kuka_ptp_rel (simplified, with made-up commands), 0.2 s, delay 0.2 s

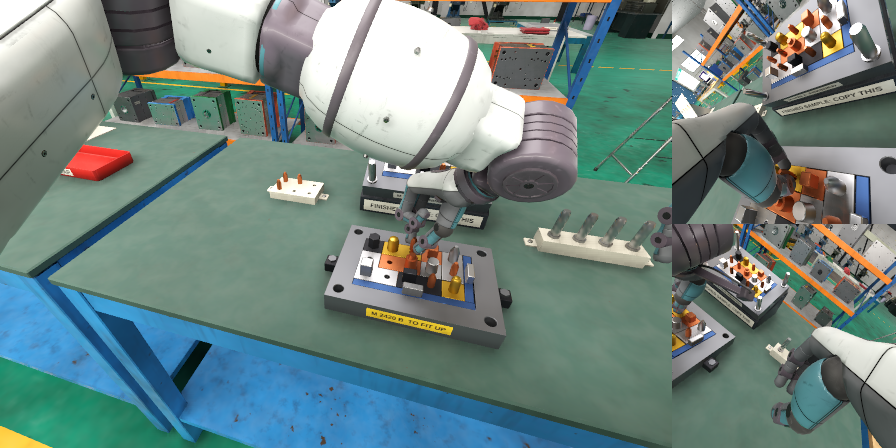R joints 147 78 -95 130 78 -72 45, 624 -301 172, 0 0 -100, 98 18 0, 23, tips 21 37 153, 33 79 155, 9 80 155. L joints 147 17 -112 107 78 -101 122, 704 9 67, -9 18 -98, -77 -64 -5, 0, tips 22 -42 153, 25 -70 155, 8 -54 85. Torso joints 283. Base. Camera 260 25 426, 76 23 -61, 29 -96 0

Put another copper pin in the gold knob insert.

R: GRIP(23.1)
L: PTP_REL {A1 -0.23, A2 -0.01, A3 -0.10, A4 0.05, A5 -0.22, A6 0.07, A7 0.16}
L: SET_thumb({thumb_x -0.3, thumb_y 1.9, thumb_z 0.9})
L: SET_index({index_x -0.4, index_y -1.4, index_z 1.0})
